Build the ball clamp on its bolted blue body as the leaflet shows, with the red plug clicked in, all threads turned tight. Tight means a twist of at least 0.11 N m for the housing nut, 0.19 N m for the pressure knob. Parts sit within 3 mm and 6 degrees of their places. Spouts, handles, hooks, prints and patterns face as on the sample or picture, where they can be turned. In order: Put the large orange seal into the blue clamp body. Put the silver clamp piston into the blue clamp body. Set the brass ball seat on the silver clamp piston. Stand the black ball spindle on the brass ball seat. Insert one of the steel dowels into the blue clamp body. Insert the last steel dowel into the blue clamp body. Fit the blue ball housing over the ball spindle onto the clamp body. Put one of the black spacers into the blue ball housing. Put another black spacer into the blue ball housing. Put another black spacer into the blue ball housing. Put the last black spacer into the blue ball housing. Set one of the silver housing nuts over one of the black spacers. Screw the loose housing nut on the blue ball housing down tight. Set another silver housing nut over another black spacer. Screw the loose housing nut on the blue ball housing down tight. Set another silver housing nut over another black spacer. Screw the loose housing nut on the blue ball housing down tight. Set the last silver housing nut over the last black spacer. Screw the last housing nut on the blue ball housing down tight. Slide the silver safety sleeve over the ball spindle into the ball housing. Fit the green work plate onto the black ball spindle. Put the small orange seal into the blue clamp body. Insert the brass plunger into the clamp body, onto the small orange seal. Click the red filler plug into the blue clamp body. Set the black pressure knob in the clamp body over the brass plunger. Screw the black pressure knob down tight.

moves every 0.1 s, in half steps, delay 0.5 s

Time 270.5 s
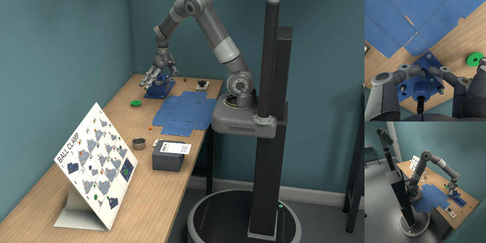C527 R475718789500600501416500446013t500480658i530625657m500517660r470622660e517597715

R521498440e530476464
R533504480t500507498m500501501e523486492
R526502547e495506527
R510500584t500502500e471526547
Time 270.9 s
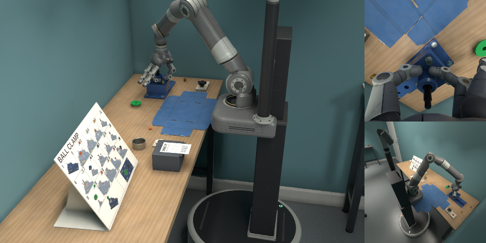C527 R470718796500600500416500446013t500481657i530625657m500518660r470622660e512601721

R480502558e467528533
R467504515m500491497
R471500452
R490498416m500498499
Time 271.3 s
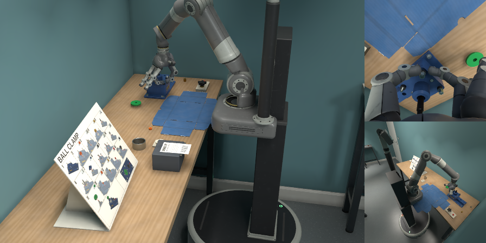C527 R475717789500600501416500446013t500480658i530625657m500516660r470622660e517597714

R519498450
R530502488t500508496
R515500524
R498498529t500502499
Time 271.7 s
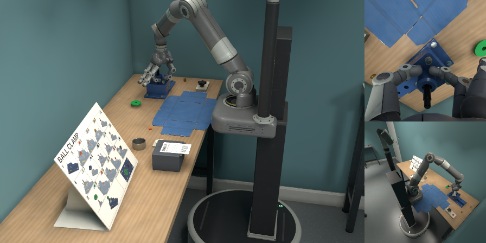C527 R470718796500600500416500446013t500481658i530625657m500518661r470622660e511602720

R492498517
R496498506
hold
R501500502
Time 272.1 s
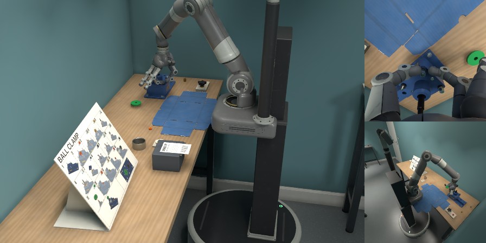C527 R474717789500600500416500446013t500480658i530625657m500517660r470622660e517597715

hold
hold
R500500500497486503500t500499500m500501500
R499500498494472507500
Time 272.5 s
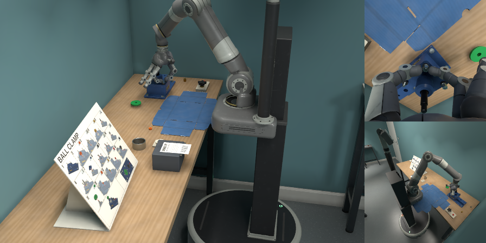C527 R473717793500600500416500446013t500481658i530625657m500517660r470622660e515599718

R499502498492462510500e512496521
R497502499490458511500
R497500499493466508500
R498500501494476505500t500504500m500495500r500503497
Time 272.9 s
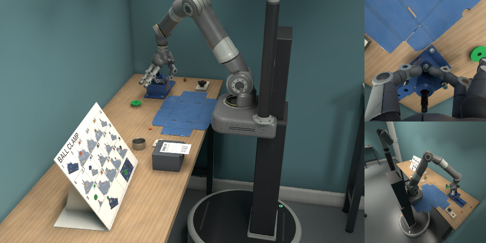C527 R473717793500600500417500445013t500481658i530625657m500517660r470622660e515599718

Rt500505500
R500500500498496501500t500505500m500495500
Rt500499500m500498500
Rt500506496i500497503m500488493r500502498
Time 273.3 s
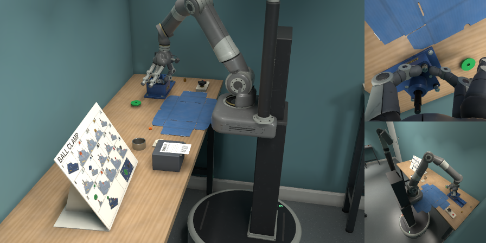C527 R473717792494600493436491424015t500480658i530625657m500518660r470622660e517598722

Rt500513491i500493506m500477485r500499501
Rt500520487m500471478r500495504
Ri500493506m500473481r500493506
Rt500521486i500492506m500472480r500492506
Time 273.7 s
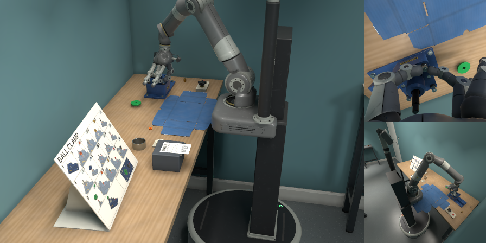C527 R473717792493599490443488419009t500483659i530625657m500515661r470621660e518598725

Ri500492506r500493505
Ri500492506m500471480r500495503
R499500498500502500500i500492505r500498501
R499500498500512500500
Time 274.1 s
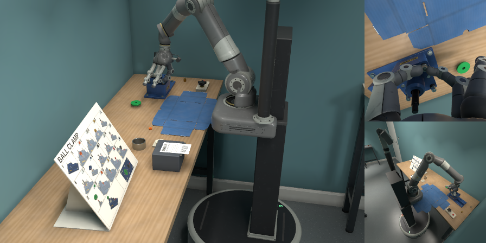C527 R472717792493599490443488419006t500483658i530619662m500512659r470618663e518598725

R499502498500524500500i500497502
R499502498500536500500i500496502
R499502498500542500500
R499502498500544500500
